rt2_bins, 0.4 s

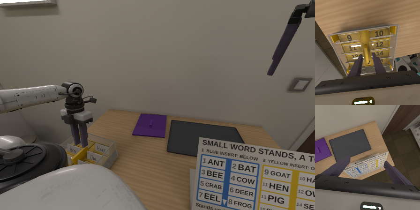R 561 36 521, 41 6 -91, 14 -99 0, 128. L 112 605 155, -18 -10 -98, 50 -86 -1, 36. Base. Camera 129 68 589, 57 66 -50, 75 -66 0

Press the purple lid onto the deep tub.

0 128 128 128 128 128 128 0 202 132 122 143 110 135 184 128 128 128
